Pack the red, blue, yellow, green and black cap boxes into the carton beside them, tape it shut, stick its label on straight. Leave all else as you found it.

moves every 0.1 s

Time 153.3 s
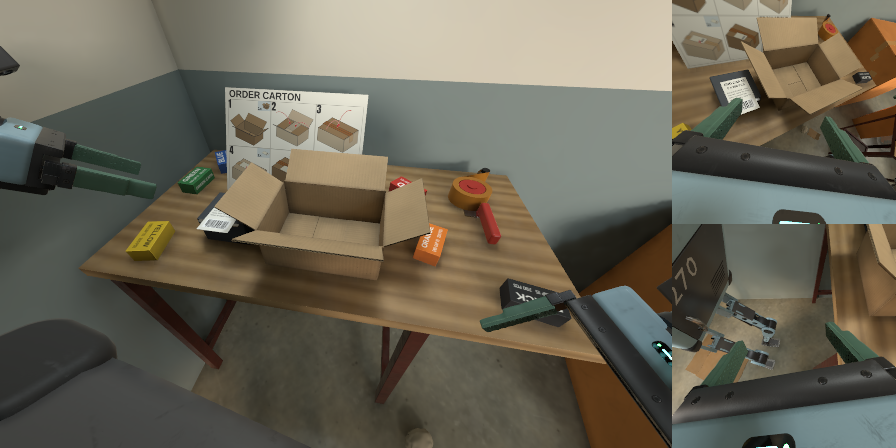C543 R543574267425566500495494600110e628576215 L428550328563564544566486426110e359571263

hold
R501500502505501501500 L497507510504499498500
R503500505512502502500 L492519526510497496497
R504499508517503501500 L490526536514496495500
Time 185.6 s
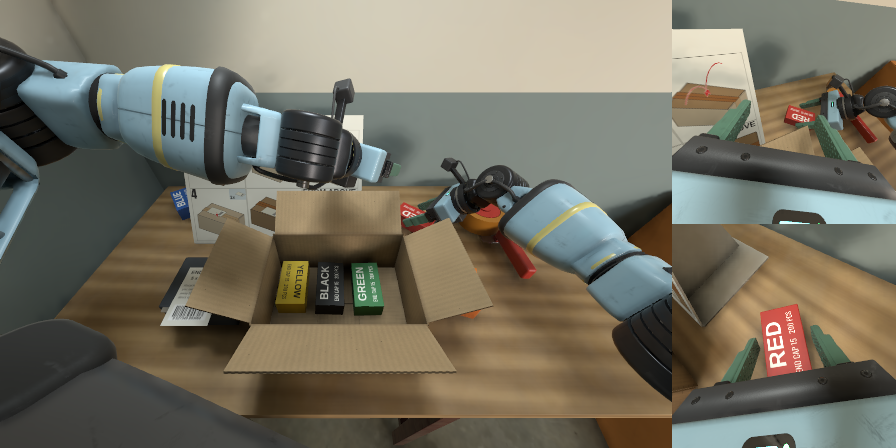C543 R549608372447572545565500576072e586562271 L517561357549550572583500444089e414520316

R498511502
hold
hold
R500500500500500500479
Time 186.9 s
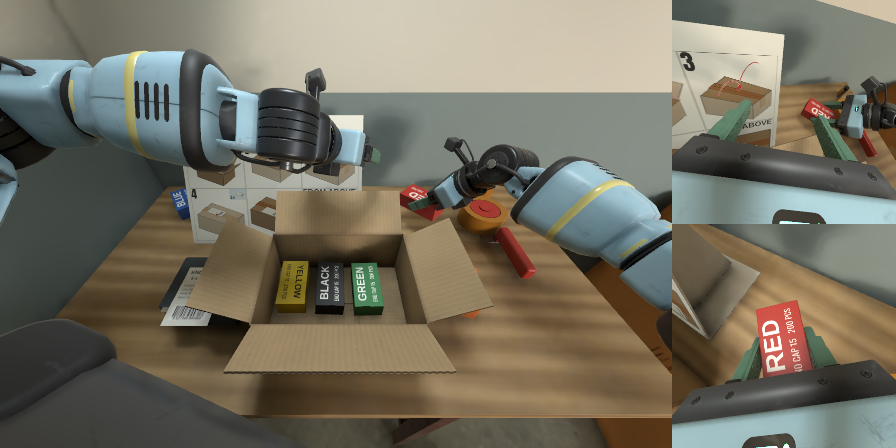C543 R551594373459576551574495567054e592554270 L505558362540555573590488459089e408521314

R501450491500510496500 L461486518490487494500e476495489
R497451486500511497500e516461491 L459485520489487494500e476496488
R493454481501511497500 L456483521489487495500e476498488
R489457476501511498500 L455482521490488495500e478498488
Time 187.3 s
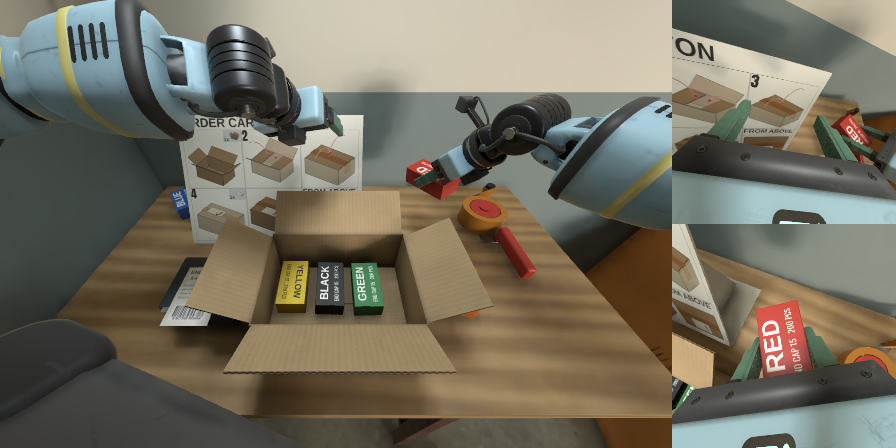C543 R549573366472577558584490554054e599538266 L487551371531564570595475481089e397519309

R484463471501511499500 L455483520490488495500
R480467467501511499500 L456483520490489495500
R476476464501511500500 L456485520490490496500
R473482462501511501500 L455485520490490496500
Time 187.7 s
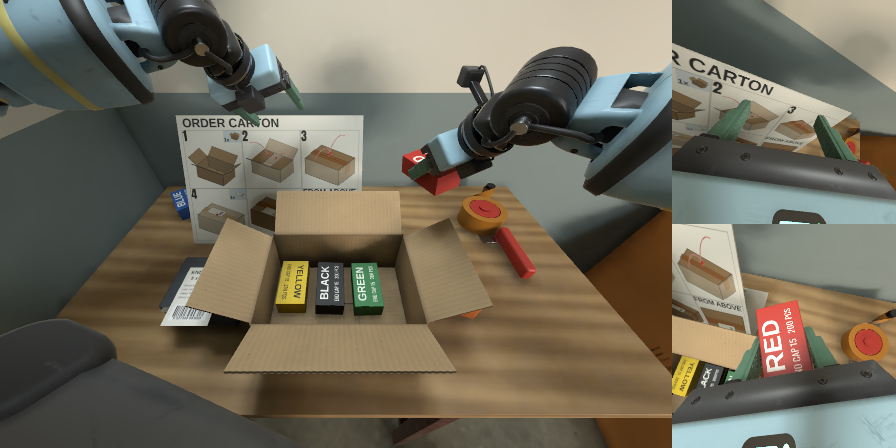C543 R541562353482576563591488540054e602525261 L470545379526571565594467498089e390520305

R471489461501510501500 L454486519490490496500e491498493
R470495461501510502500 L454487519490490496500e494496494
R469503461501511503500 L453490519490490497500e496498496
R468510462501511503500 L452493518490491497500e499499499
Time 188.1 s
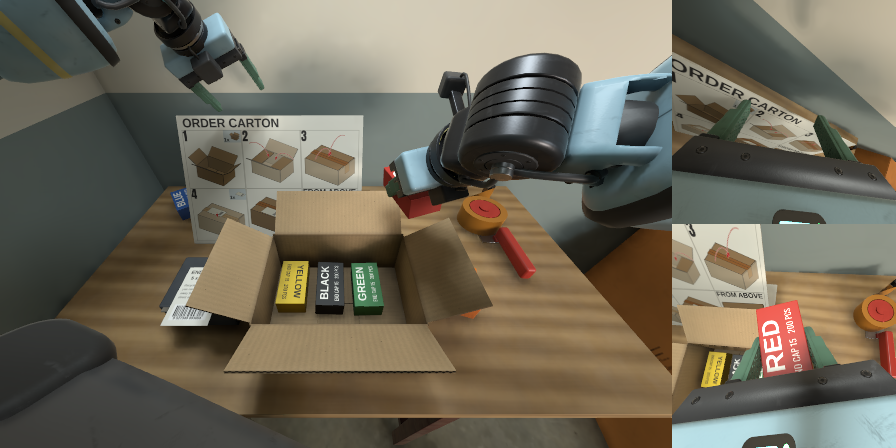C543 R526560334492574567597490523054e600519261 L447539388521580556591463520089e387519303

R469517465501511504500 L452496517491491497500e500499500
R470524468501512505500 L452499516491491498500
R474531475501513506500 L452502515490492498500
R479536482501513507500e478514517 L452508514490492498500
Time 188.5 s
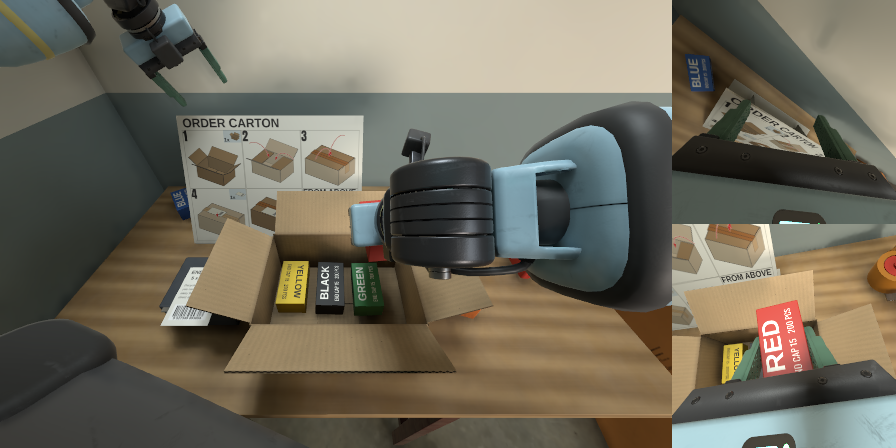C543 R514572321499572569600497505054e591520267 L426539395518587545586463536089e388519304

R489524491500508505500e486510510 L452514512490492499500
R496508497 L453520510490492500500
L456525507491493501500
L460532504491494502500
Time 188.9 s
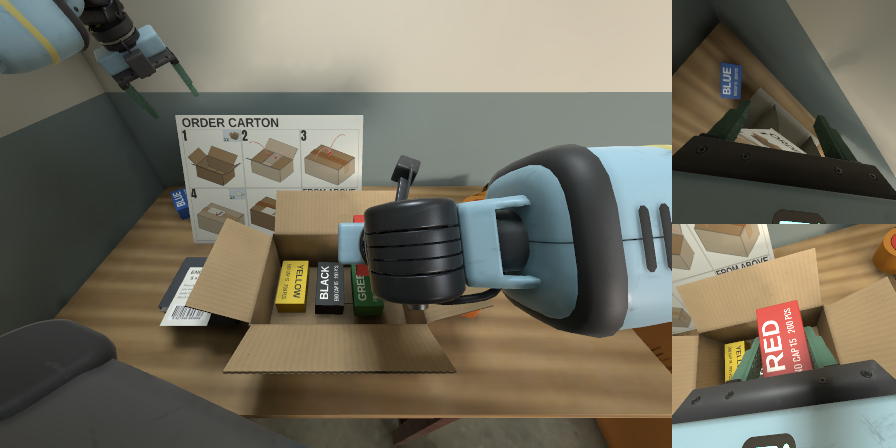C543 R512576320500572569600500500054e587523270 L406549399514593534581470550089e393521307

L464538501492495503500
L468542499493496503500
L474545497494496504500
L479548495495497505500
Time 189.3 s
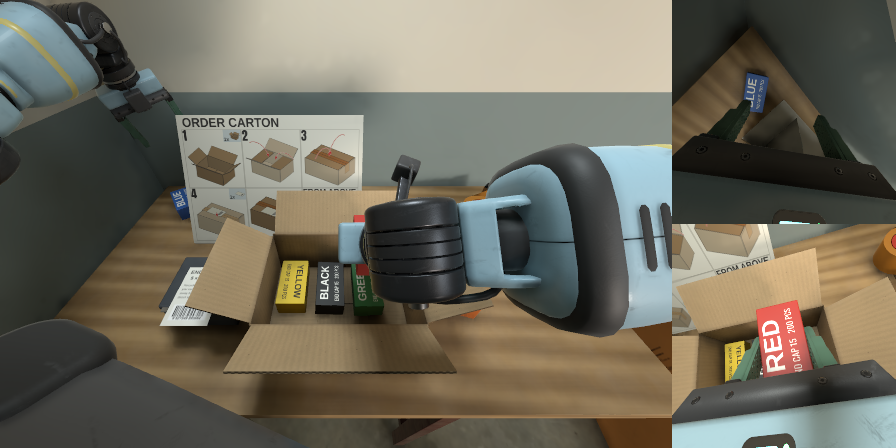C543 R512575320500572569600500500054e588523270 L394565399508596525579478557089e394527310

L484549493495498506500
L488550492496499506500
L492550492496500507500
L495547493497501508500e494513498
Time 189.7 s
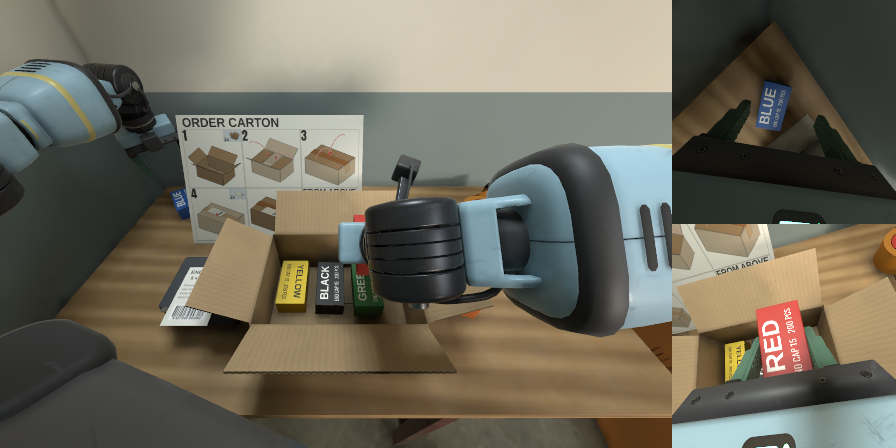C543 R512575320500572569600500500054e588523270 L388590395497598518580491559089e389536308

L498529496498501506500
hold
hold
L500499500
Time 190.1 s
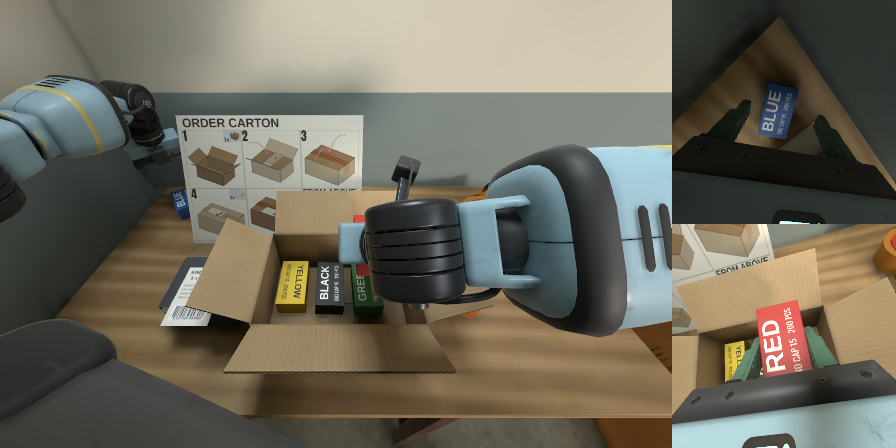C543 R512576320500572569600500500054e588523270 L388595395494598517581495559089e389538308

R500502500 L500502500500500500495
R501514502 L500514500
R501528503 L500526500500501500491
R501534503 L499531500
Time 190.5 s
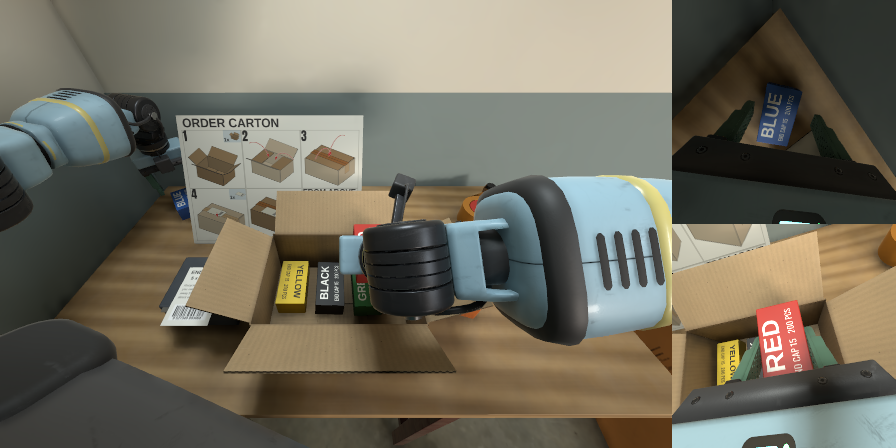C543 R513584321500572569600500500054e588527271 L388602394494598517581495558079e389540309

R501534503e498519504 L499530500500501500493
R501531502e496515504 L500525501
R500526501e498515503 L500520501500501500479
R500522500e497517503 L500512500
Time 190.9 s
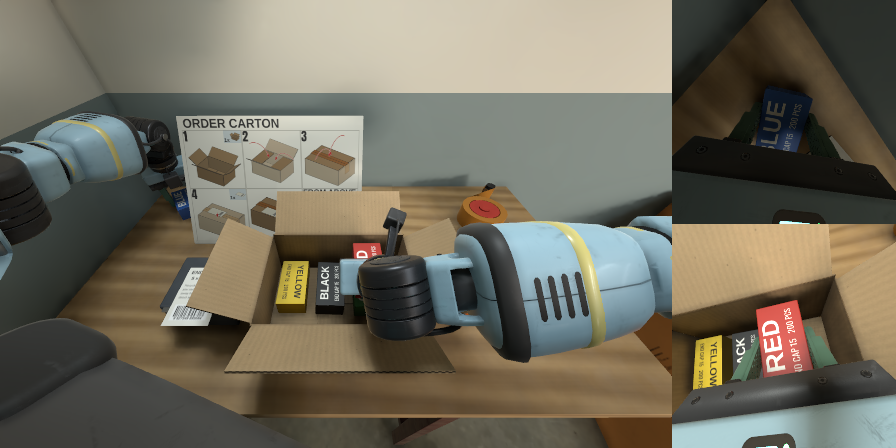C543 R513596322500572569600500500054e587535273 L387613395494598517582496557059e390546310

R500517500500500500510e498511502
R501511500
R500502501
hold
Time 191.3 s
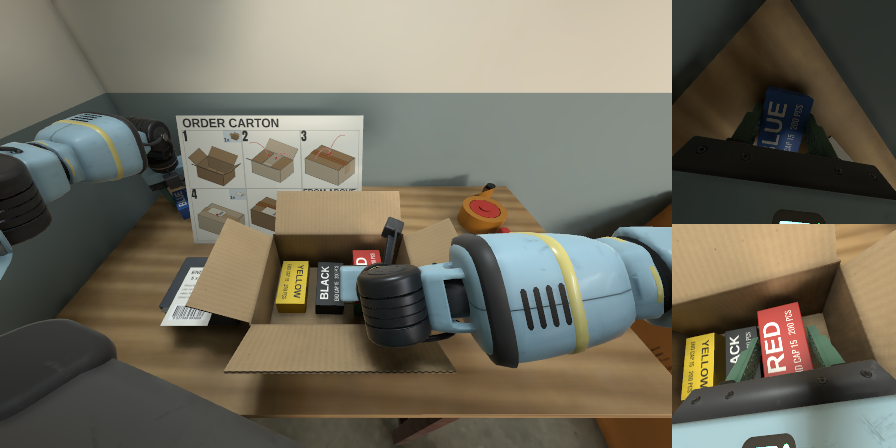C543 R513600322500572569600500500064e586538273 L387613395493598517582496557055e390546310

hold
hold
R500484499 L497480503502500500500
R500467497500500500512 L493458506503501501500
R500454494e505470494 L492446506503501502500
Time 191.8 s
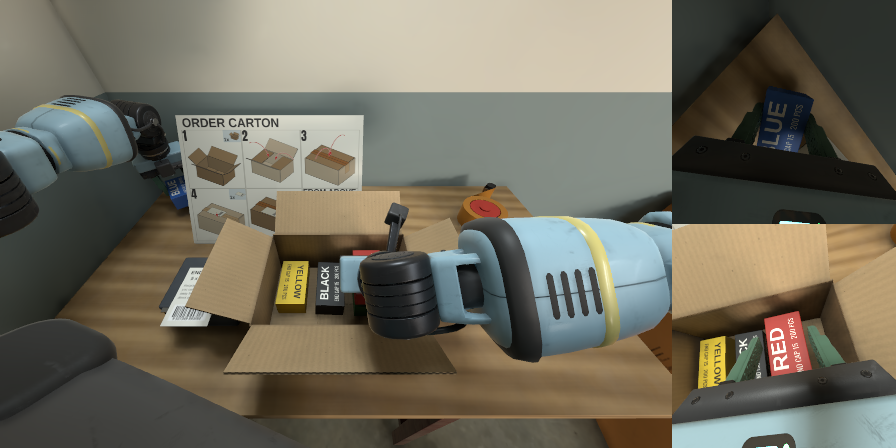C543 R513591321500572569600500500064e587534272 L386601396493598520582495556055e389542309

R502450493e506467491 L494446505502501503500e502488500
R510452494497496502500e520472483 L497447504502502503500
R521459495494493503520e534480475 L498449502502502502500e504472500
R530464494494492503500e541486469 L501447501502502502500e505466499
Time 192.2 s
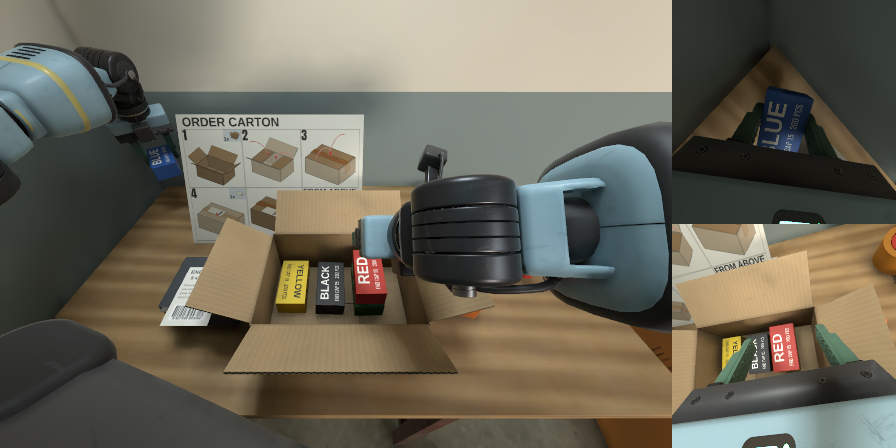C543 R519571318493575565600503507084e596522265 L384578398490597523584496554054e390533308

R536468491495491503509e543491465 L504445499502502502500
R538474488496491502500e541494462 L508451495501503502500
R538474486497491501511 L510451493501503502500
R536472482498491500500 L515453489501503502500
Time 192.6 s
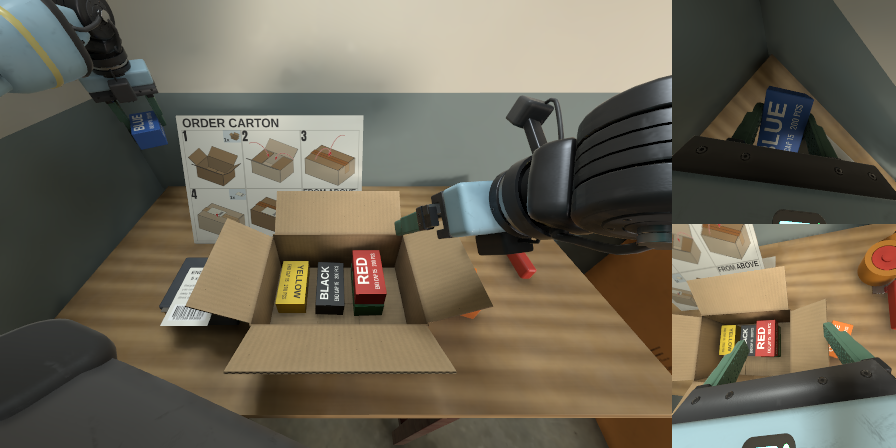C543 R535559312482579559598506520105e613519249 L388556396488596526587497550054e392523307

R532469479499491499505 L521455485501503502500
R525465478501490496500 L526460481500504502500
R518464480502491495500 L530466478500504501500
R510477487501494496500 L534473475500504501500
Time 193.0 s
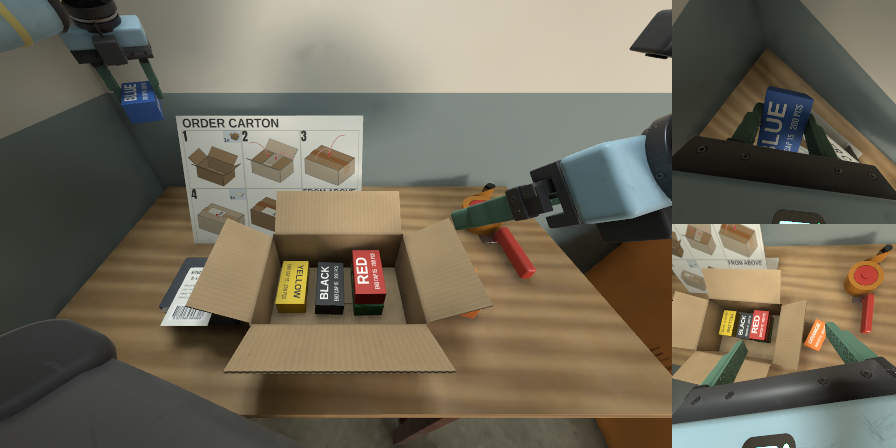C543 R545544303478578558594501534110e622517234 L400539387487595528589499545054e389515303

L537479472500504501500
L540486471499505500500
L541492470498505500500
L541497469498505500500e497495495
